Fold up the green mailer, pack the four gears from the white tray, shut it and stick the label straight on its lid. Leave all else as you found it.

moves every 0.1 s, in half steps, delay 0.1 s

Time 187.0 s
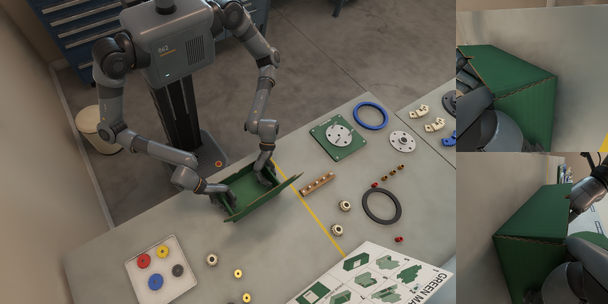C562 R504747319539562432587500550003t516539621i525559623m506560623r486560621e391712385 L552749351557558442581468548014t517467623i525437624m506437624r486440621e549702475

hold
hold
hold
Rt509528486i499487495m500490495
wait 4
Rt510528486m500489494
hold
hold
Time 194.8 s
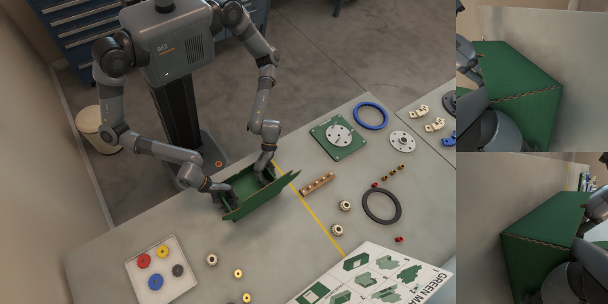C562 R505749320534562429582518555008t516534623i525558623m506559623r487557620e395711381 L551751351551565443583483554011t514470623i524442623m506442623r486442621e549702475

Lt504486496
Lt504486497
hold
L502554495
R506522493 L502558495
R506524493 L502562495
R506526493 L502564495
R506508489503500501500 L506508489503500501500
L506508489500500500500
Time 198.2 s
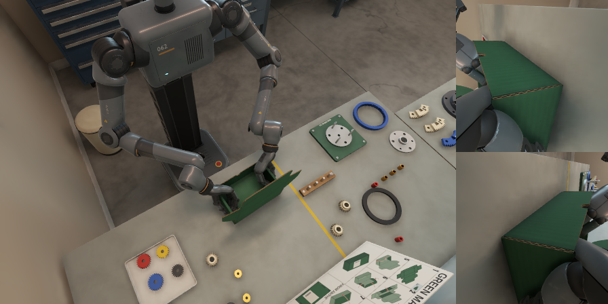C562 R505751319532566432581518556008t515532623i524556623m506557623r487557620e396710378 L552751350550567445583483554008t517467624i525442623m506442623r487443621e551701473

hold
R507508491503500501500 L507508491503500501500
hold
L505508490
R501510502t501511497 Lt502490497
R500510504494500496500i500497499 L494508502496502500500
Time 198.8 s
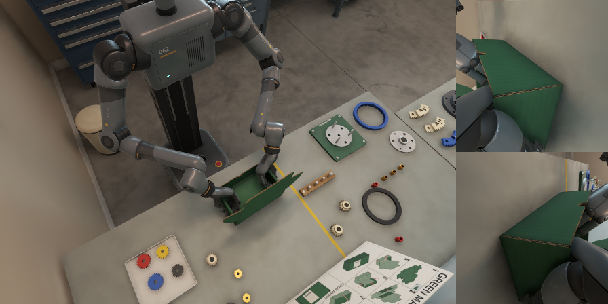C562 R506751317531569434581518556007t516534623i524557623m506557623r487557620e397709376 L553751349550569447582482554007t516465623i525442623m506442623r487443621e552700473

Rt501513496i500495498m500499500 L495508498t502487496i500504499m500501500
R503508501494500496500t503522492i499490496m500496499r500498499 L494504496496502500500t503477490i499510496m500504498
R502504499493498492500t502520493 L493498498493502498500t504473488i499511495m500505498
R502502499492498490500t501506498i500497499m500500499r500499500 L492494497490502497500t503479491i499507497m500502499
R504502499492498490500t500499500i500501500m500502500r500501501 L492492495489504498500t502486495i500504498m500500501
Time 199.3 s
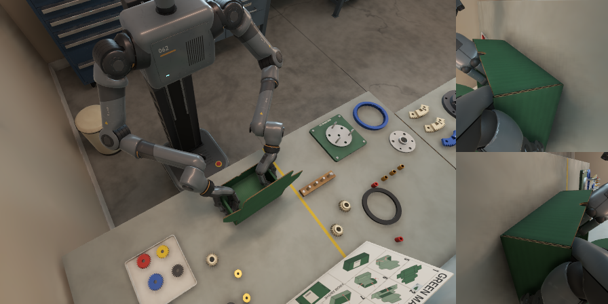C562 R506750317532567433581518555005t516535623i524557623m506556623r487555620e396709377 L553750349550567446582482555004t517464623i524443623m506444622r487443621e551701474

R506500498493498492500t500498500m500503500r500503501 L492490495489504500500t500495499i500502500m500499500
R507500497493498492500t499501500m500502501r500502500 L492488497491502499500t499500500i500499500
R507498497495498491500t499501499i500501500r500502500 L492486497491502499500t499500499m500499499r500499500
R504498499495500491500t499499499i500503500m500503500r500503500 L492488497491504499500t500497499i500499500m500501500r500499500
R504496499493500492500t500493500i501509501m500509501r499510500 L492488497491504499500t500496499m500499500
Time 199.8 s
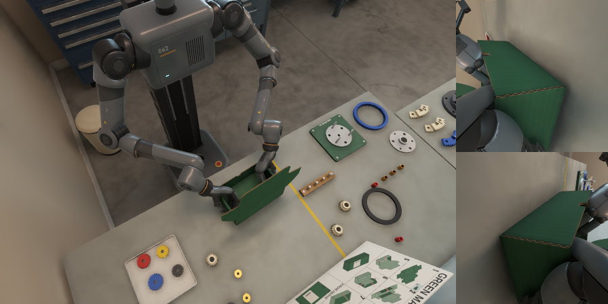C562 R507749317536562430582515556010t516532623i525558623m506558623r486558620e395710378 L553747348552562441582485555010t517469624i525442623m506443622r487443621e549702476

R504490499495500493500t500496500i500504501m500505501r499506500 L493486498494502500500t500498499i500497500m500497500r500496500
R499468498505500496500t501491500i501508501m500508501r499509500 L496468500496500506500t500504499i501491501m500490501r499491500
R494442500514502497500t501495501m500504501r500504501 L499448503501500513500t500499499i500496501m500495502r499494500
R485428501519502499500t501490500i501510500m500509500r499508501e487486482 L503438507504500516500t500505499i501492501m500492502r499491500
R475428501523502500500t500499500i500503500m500503500r500503500 L506438515506498517500t500503500i500496501r500496500
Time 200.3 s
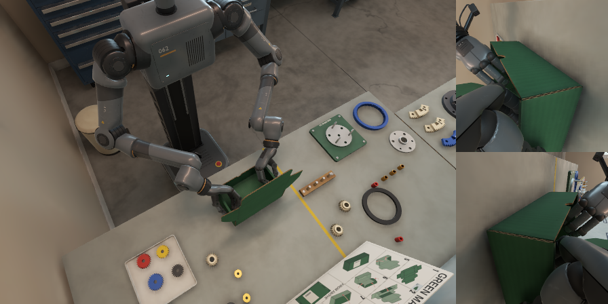C562 R507742316539561431582510556028t517523623i525568624m506568624r485568621e392708377 L552740348549561438583490555020t517473623i525435624m506436623r486435621e552700477

R464432501526504501500t500496500i501506500m500507500r499507500 L508442521507498519500t500508501i501491501m500491501r499492500
R454442496529506502500t500499500i500503500m500503500r500503500 L510446526507498519500t500502500i500498500m500497500r500498500e528464517
R443458492527512503500t500493500i501508500m500508500r499508500 L513456534510496520500t500506500i501494500m500493500r499494500e522468524
R439472487524516506500t500498500i500502500m500502500r500502500 L514466537512492519500t500501500i500499500m500499500r500499500
R437486486524518506500t500494500i501506500m500506500r499506500 L518476540514486520500t500506500i501493500m500494500r499494500
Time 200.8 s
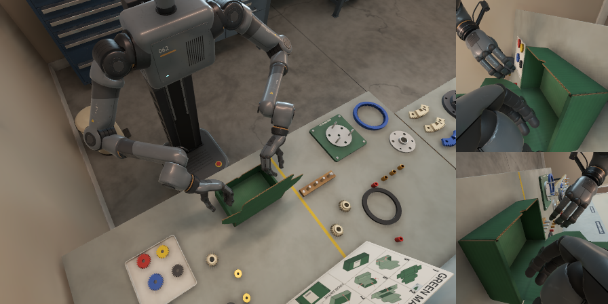C562 R496726317535576445585498552042t517517623i526576624m506576624r485576621e385703373 L553725354539573443583500556033t517478623i526428624m506428624r485428621e560690482

R438494483524518506500t500498500i500502500m500502500r500502500 L520484542517480521500t500502500i500498500m500498500r500498500
R435496482524520508500t500493500i501507500m500507500r499507500 L520488542517478521500t500507500i501493500m500493500r499493500
R437496481524520508500t500498500i500502500m500502500r500502500 L523492543517480521500t500502500i500499500m500498500r500498500
R437496481522518507500t500494500i501506500m500506500r499506500e479490506 L524494545517480521500t500507500i501494500m500494500r499494500
R435496482522518507500t500498500i500502500m500502500r500502500e481490505 L524494545519478521500t500502500i500498500m500498500r500499500
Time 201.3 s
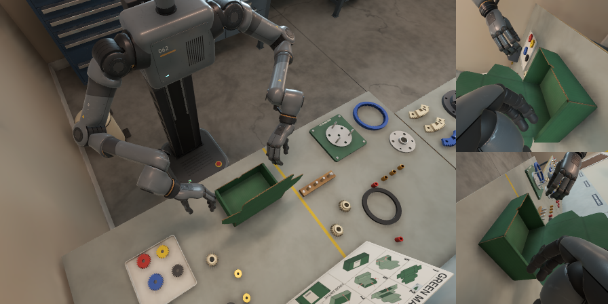C562 R478724313522588458593494536056t517510623i527583624m506583624r484583621e377699373 L558721366531586460572506569047t517485624i526421625m506421624r485421621e562685489

R435496482524518508500t500493500i501507500m500507500r499507500 L524496545519478521500t500507500i501494500m500494500r499494500
R435496480524518508500t500498500i500501500m500502500r500501500 L523494543517480521500t500502500i500498500m500498500r500498500
R436496479524520506500t500494500i501506500m500506500r499506500 L524496545517480521500t500506500i501494500m500494500r499494500
R436496479522520507500t500498500i500502500m500502500r500502500 L525494544517478521500t500502500i500498500m500498500r500498500
R435496482523518508500t500493500i501507500m500507500r499507500 L524496545517478521500t500506500i501494500m500494500r499494500
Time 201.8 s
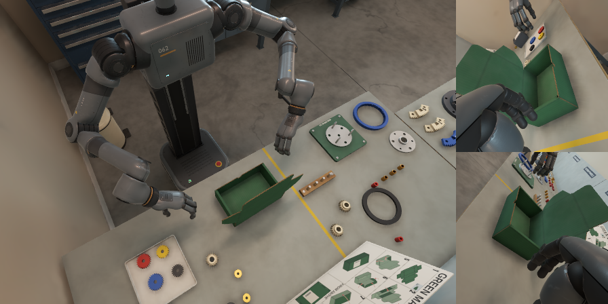C562 R461723308511596476598493518067t517505624i527588625m506589624r484589621e372696374 L564719379519596479556507583059t517491624i527416625m506416624r484415621e563679496

R435498480524518508500t500498500i500502500m500502500r500502500 L525494544516480520500t500502500i500498500m500498500r500498500
R435496480524518508500t500493500i501506500m500506500r499506500 L525496544519480521500t500506500i501494500m500494500r499494500
R439496481522518507500t500490499i501507501m500510500r499509500 L522496541518480519500
R463498488512512504500t500485497i501514498m500515499r499512499 L514498527511488513500
R486500497505504502500i501511497m500512499r499512498 Li500499500
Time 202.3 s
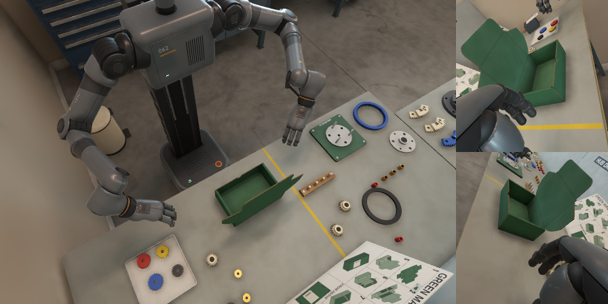C562 R443722304503600496600497501086t516495624i528598625m506598625r483598621e367691373 L569718391502600497538502593073t517498624i528408625m506408625r483408621e564674501

Rm500507498 L501500502500500500500
R502500499
hold
hold
hold
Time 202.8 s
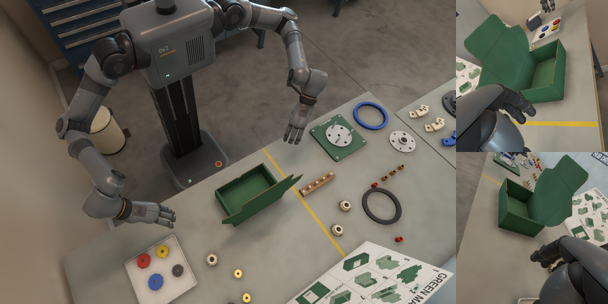C562 R442722304502600498600498499096t516484621i529606623m506610623r482610620e367691373 L570718392500600498536501593075t517499624i528407625m506407624r483407621e564673502

hold
L499498503
hold
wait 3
Ri500502499m500500501r501494501
Rt501501501i500501500m500499501r503468500
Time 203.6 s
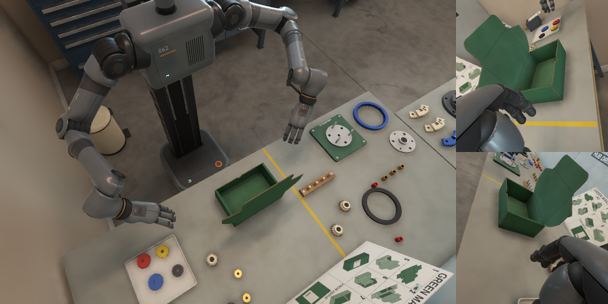C562 R442722304502600498600498499096t516484621i529606623m506610623r482610620e367691373 L570718393500600498536501593075t517499624i528407625m506407624r483407621e564673502

Rt501502501i500501500m500497501r505438477
Rt500503501i500501500m500497501r504441452
Rt500502501r502466453
hold
hold
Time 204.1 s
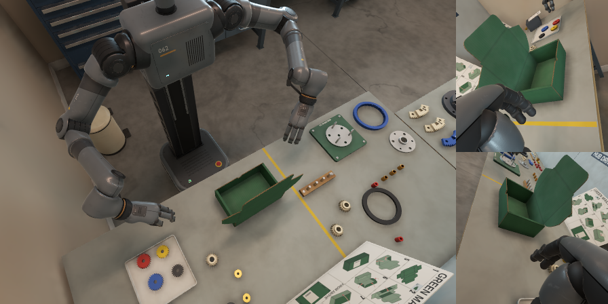C562 R442722304502600498600498499096t517487622i529606623m506607624r487540574e367691373 L570718393500600498536501593075t517499624i528407625m506407624r483407621e564673502

Rr500500495
B504500503
B515500512
Rr500500499 B531501526
L507506495 B544502538
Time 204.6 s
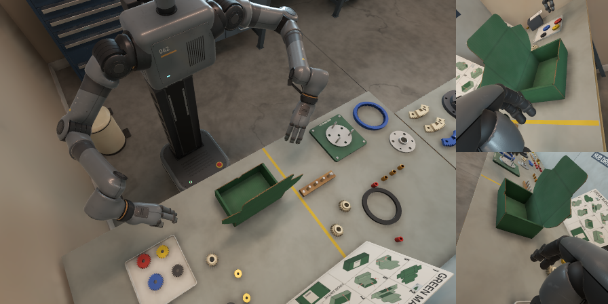C562 R446721301502600497600498501096t517487622i529607623m506607624r487540567e369691370 L572717393501600498535502594075t517499624i528407625m506407624r483407621e565673501

R514506491 B548502541
L509506496 B544502535
B532501525
B515500511
R485494510 L486490508
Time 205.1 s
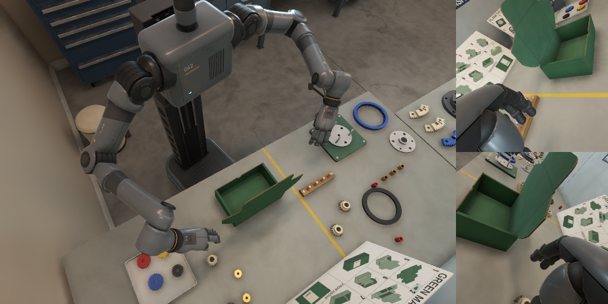C562 R482723284501600499599499514096t517487622i529607623m506607624r487540567e395691343 L595719391500600499522501597075t517499624i528407625m506407624r483407621e571673500

R484494508
L494496502
hold
hold
hold
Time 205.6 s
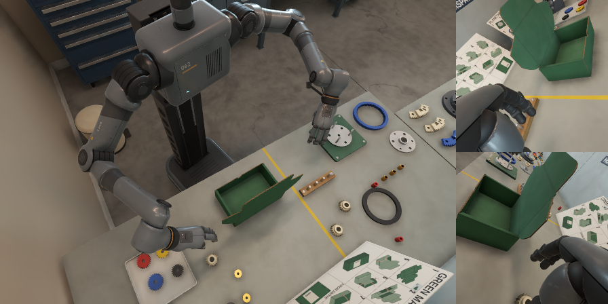C562 R479722285502600498599498513096t517487622i529607623m506607624r487540567e395691343 L593718391501600498523501597075t517499624i528407625m506407624r483407621e572673499

hold
hold
hold
R494504490500508500500t500503501i500497501m500497500
R488508481500516500500t500504501i499495501
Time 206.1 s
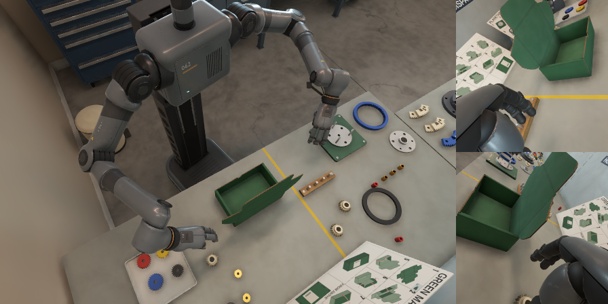C562 R479722285502600498599498513096t517487622i529607623m506607624r487540567e395691343 L593718392501600498523501597075t517499624i528407625m506407624r483407621e572673499

R481510479500518500500t500505502i499494502m500498501
R479508480500518500500t500512503i499492502m500494501r500500498
R481508479500520500500t500504500i500497500m500495500r500500499
R483508479500520500500t500502500i500497500
R483508479500518500500t500500499i500499499m500496500r500500501
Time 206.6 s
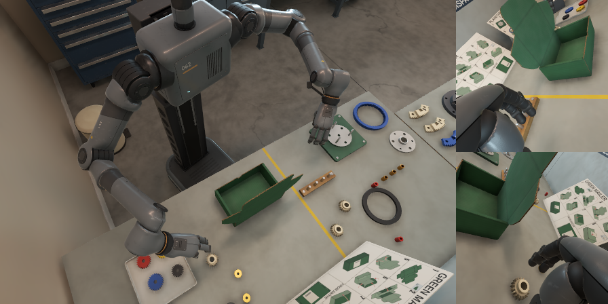C562 R474724279502600498600498495085t517497624i528597625m506600625r487540566e394692345 L593718392501600498523501597075t517499624i528407625m506407624r483407621e572673499

R483508479500518500500t500506501i500498500m500496500r500501500
R483508479500518500500t500501500i500500499m500498500r500500501
R481508479500518500500t500503500i500496500m500495500
R481508479500518500500t500501499m500495500
R483508479500520500500i499495500m500495500
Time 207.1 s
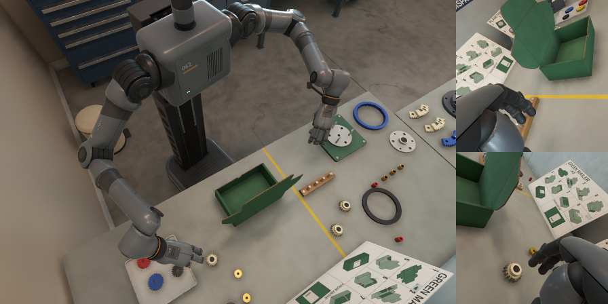C562 R469726273502600498598498478078t517500624i528594625m506594625r487540567e393692347 L593718391501600498523501597075t517499624i528407625m506407624r483407621e572673499

R483508479500520500500t500503500i500495500m500495500
R481510479500518500500t500504500i500496500m500495500
R484512480500518500500t500505500i500495500m500495500
R485516482501520502500
R487522483501528502500i500499500
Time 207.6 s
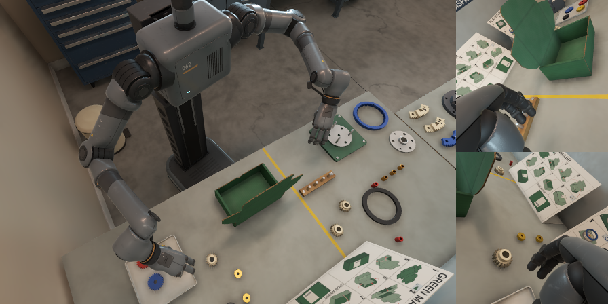C562 R465729268501600499592498461065t517505624i527587625m506587625r487540567e392693349 L593718391501600498523501597075t517499624i528407625m506407624r483407621e572673499

R488528485500534500500t500510500i500495500m500494499r500500498
R491534488500534500500t499501500i500499500m500499500r500500499
R489536489500536500500t500505500i500497500m500498500
R489538489498536501500t500497500i500502500m500503500r500500501
R492536490498534501500m500502500
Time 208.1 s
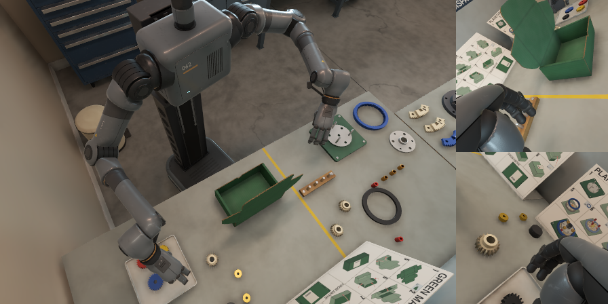C562 R462737264501600499576499435056t517510624i527583625m506584624r487540566e394698353 L594718391501600498523501597075t517499624i528407625m506407624r483407621e572673499

R495522493500522500500
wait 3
R500500500
hold
R497500499
hold
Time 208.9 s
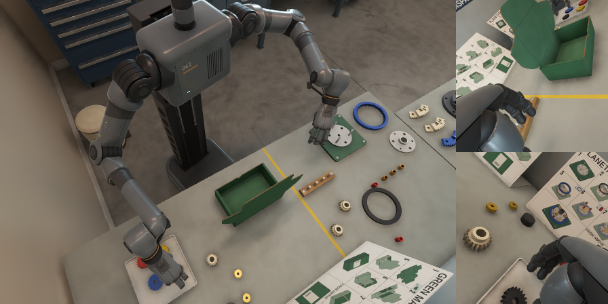C562 R461741263501600499567499425061t517508624i527585625m506585624r487540567e396701356 L594718391501600498523501597075t517499624i528407625m506407624r483407621e572673499

hold
hold
R501518497
R502538495
R502544495
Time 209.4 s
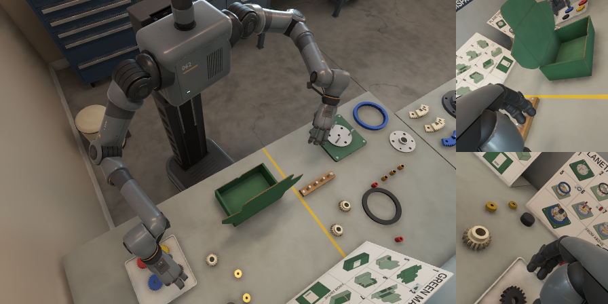C562 R460743262501600499567499426061t517508624i527585625m506585624r487540567e396701356 L593718392501600498523501597075t517499624i528407625m506407624r483407621e572673499

R502538495
R501532497
R500526500
R500514500
hold
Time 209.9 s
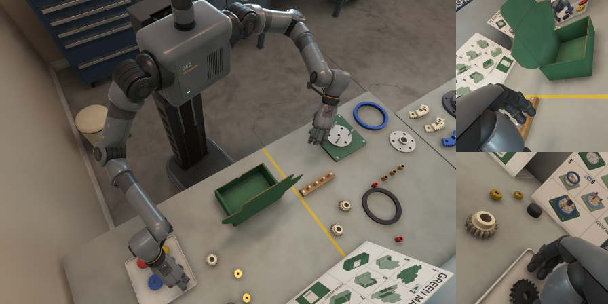C562 R461752261501600499567499426061t517507624i527585625m506585624r487540567e399703356 L594718392501600498523501597075t517499624i528407625m506407624r483407621e572673499

Rt500505500i500495500m500495500
hold
hold
R498510501i500495500m500495500
Rt500505500m500495500
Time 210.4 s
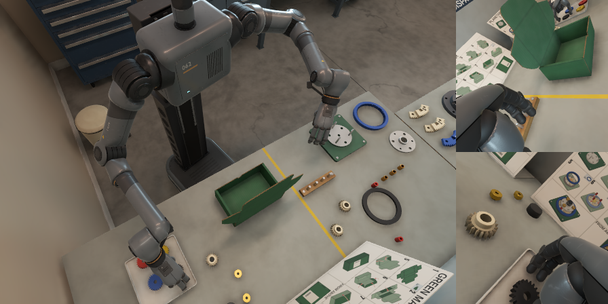C562 R461752261501600499567499426057t517508624i527582625m506581624r487540567e399703356 L593718392501600498523502597075t517499624i528407625m506407624r483407621e572673499

Rt500501500i500495500m500495500
Ri500495500m500495500
Rm500495500
Rt500501500i500495500m500495500
Ri500495500m500495500
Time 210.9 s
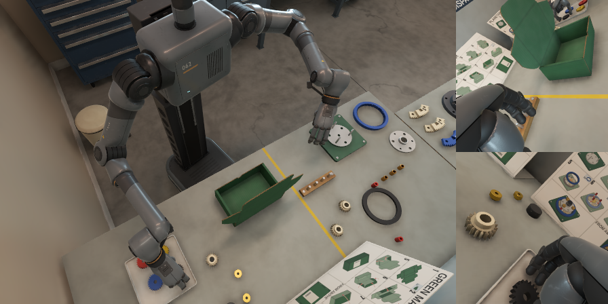C562 R461752261501600499567498425052t517507624i526579625m506573624r487540567e399703356 L594718392501600498523502597075t517499624i528407625m506407624r483407621e572673499

Ri500495500m500495500
Ri499495500m500495500
Ri499494500m500495500
Rm500495500
Ri499493499m500495500
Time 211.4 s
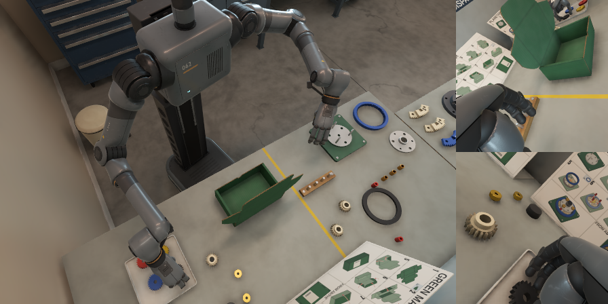C562 R461752261502600498567498425047t516507623i526576625m506566624r487540567e399703356 L594718392501600498523502597075t517499624i528407625m506407624r483407621e572673499

Rm500495500
Ri499494500m500500499
Ri500496500m500501500
Ri500496500
Ri500495500
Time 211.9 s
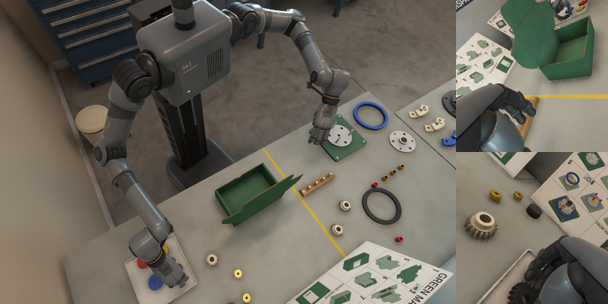C562 R461752261501600499567498426042t517507623i526569625m506563624r487540567e399703356 L594718392501600498523502597075t517499624i528407625m506407624r483407621e572673499

hold
Ri499494500
Ri499494500
Ri499493500
Rt500504500i500497499
Rt501511500i500495498m500497499r500500499
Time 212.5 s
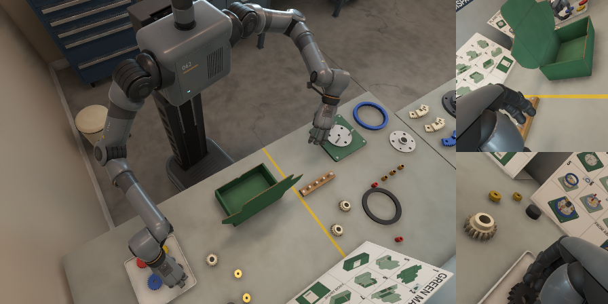C562 R462752261502600498567497425040t516508624i525564626m506564625r487540567e399703356 L594718392501600498523502597075t517499624i528407625m506407624r483407621e572673499

Rt501517499i499493498m500494498r500500497
Rt501520498i499490497m500492497
Rr500500497
Rt501519498i499489497m500491497r500500497
R496510501r500500497
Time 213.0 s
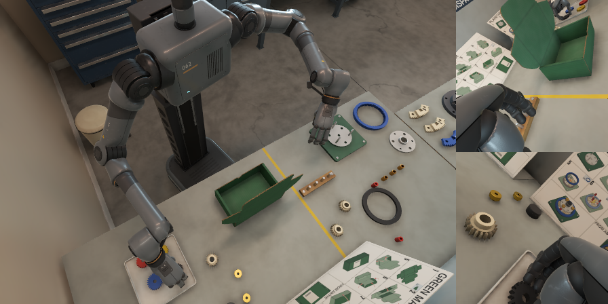C562 R461752261502600498567498425036t516511624i525564625m506563625r487540563e399703356 L594718392501600498523502597075t517499624i528407625m506407624r483407621e572673499

R496508501
Rt502519498r500500497
hold
R496502501
R496492501r500501498
R498474501
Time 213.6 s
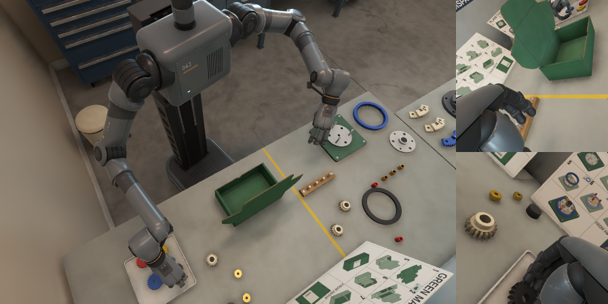C562 R461752261501600499567498426036t516510624i525564625m506562625r487540559e399703356 L594718392501600498523502597075t517499624i528407625m506407624r483407621e572673499

R500450500
R500450500i499489497r500501499
R500474500
R500494500
hold
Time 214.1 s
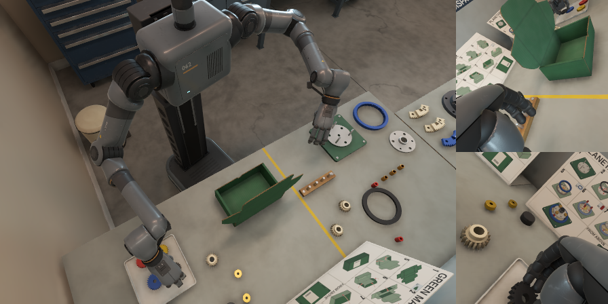C562 R461743261501600499567499425036t516510624i525564625m506562625r487542557e397701355 L594718392501600498523501597075t517499624i528407625m506407624r483407621e572673499

hold
R507464523498488501500
R514432548498476501500
R519428567498472501500
R524444579498472501500
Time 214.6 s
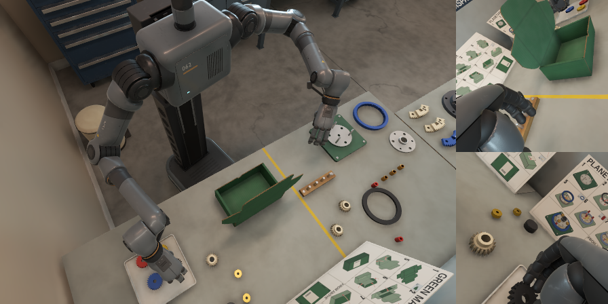C562 R463736266501600498573498431036t516510624i525564625m506562625r487542557e394699355 L594718391501600498523501597075t517499624i528407625m506407624r483407621e572673499

R529458587498472501500
R532468595498470501500
R536476600498470501500
R541480600498470501500
R549486595498472501500e495504515
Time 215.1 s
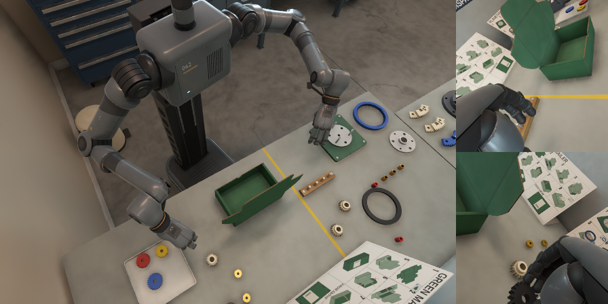C562 R470725289501600495588497452036t516510624i525564625m506562625r487542557e386697362 L594718391501600498523501597075t517499624i528407625m506407624r483407621e572673499

R557492587498472501500e506506504
R569498579500470500500e515508488
R577502571500470500500e526508473
R585504564498472501500e540512463
R591504557498472501500e552514457
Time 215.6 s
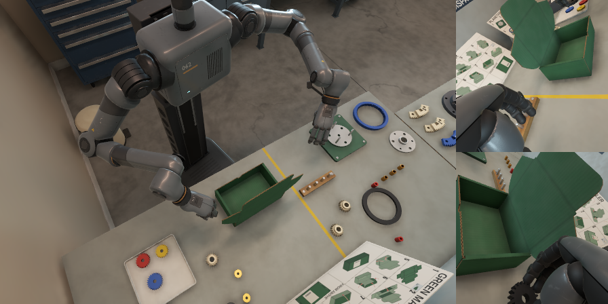C562 R487724312501600493597497477036t516510624i525564625m506562625r487542557e388698361 L593718391501600498523501597075t517499624i528407625m506407624r483407621e572673499

R594504550498472501500e563516452
R597506546498472501500e572516453
R601504545497472499500
R598504544497472499500
R590512540498472501500
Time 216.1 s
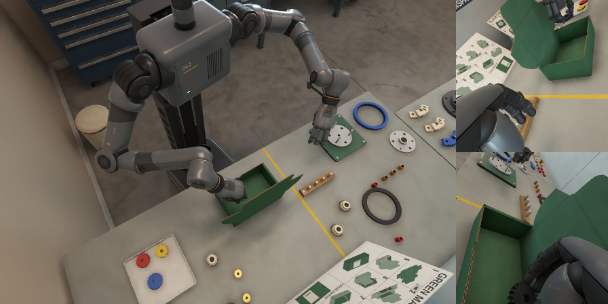C562 R513725325502600491600498503036t516510624i525564625m506562625r487542557e405702349 L594718391501600498523501597075t517499624i528407625m506407624r483407621e572673499

R583520537498474501500
R570536531499482498500
R555550522
R537564514
R523568508499500498500
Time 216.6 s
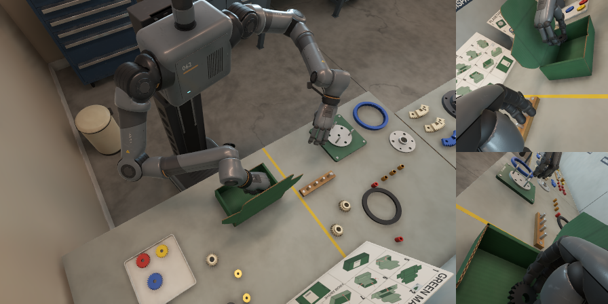C562 R533733334503599490598499522036t516510624i525564625m506562625r487542557e423704344 L594718391501600498523501597075t517499624i528407625m506407624r483407621e572673499

R510566505
R505560502
R501550502
R500538500t502515499i499492498m500494498r500501500
R500520500t501505500i500497499m500498499
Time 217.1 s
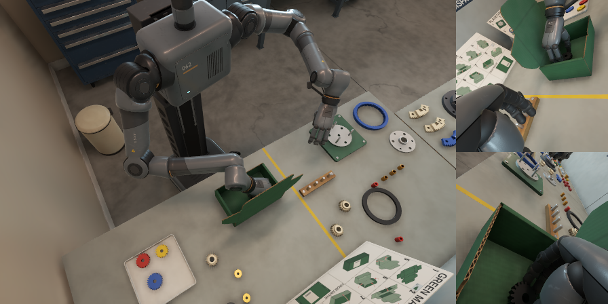C562 R537749335503599490598499522036t516510624i525564625m506562625r487542557e425707348 L594718391501600498523501597075t517499624i528407625m506407624r483407621e572673499

R498506501t500499500i500501500m500501500r500499500
Rt500499500r500499500
Rt500499500i500502500m500502500
Rt500498500i500503500m500502500
Rt500496500i501508500m500507500r500500502
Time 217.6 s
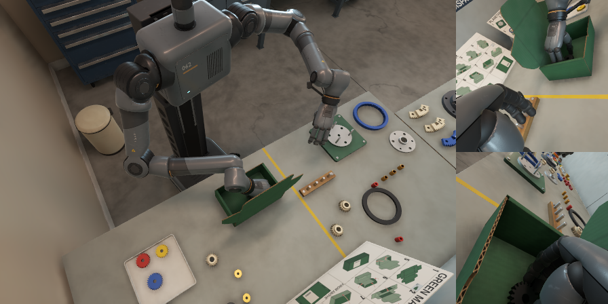C562 R537752335504599490598499522040t516508624i525565625m506564625r487542557e425708349 L593718391501600498523501597075t517499624i528407625m506407624r483407621e572673499

Rt500492499i502519499m500517499r500499505
Rt500495500i502523499m500517500r500498506
Rt501500500i502519498r500499506
R500494500t500504500i500504500m500505500r500500505
R499466498t500506500i500496500
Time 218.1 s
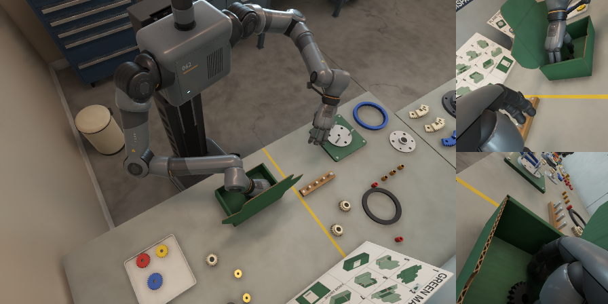C562 R537752335504599490598499522067t516501623i527588624m506582625r487540563e425708349 L594718391501600498523501597075t517499624i528407625m506407624r483407621e572673499

R499436496t500505500i499494501r500500502
R492420497500502500500t500505500e501490487
R484418493t500502500
R472424487501506502500t500506500i500497500m500497499r500500499
R456434480503508501500t500499500i500502500m500502500r500500501
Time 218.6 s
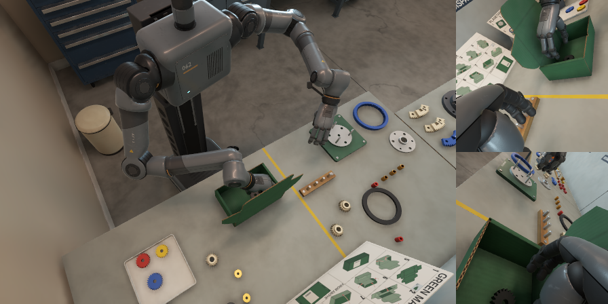C562 R535736334504599490598498521058t517509623i527584625m506583625r487540566e424706346 L594718392501600498523501597075t517499624i528407625m506407624r483407621e572673499

R436454473503508501500i500502500
R421472466503508501500r500500501
R410484462503510501500t500497500i500503500m500503500
R405492459504510500500i500502500e418484525
R403498458503508501500t500496500i500504500m500504500e418482532
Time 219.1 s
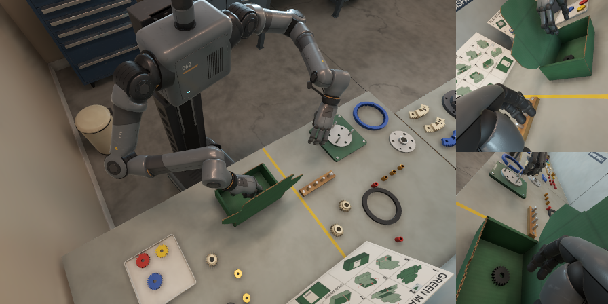C562 R518725327503600491599498513061t517508623i527586625m506586625r487540567e410701345 L594718391500600498523501597075t517499624i528407625m506407624r483407621e572673499

R402498456503508501500t500498500i500502500m500502500e422478532
R403496454503510501500t500496500i500504500m500504500
R406496450503510501500
R411496442503510501500
R417498433503510501500
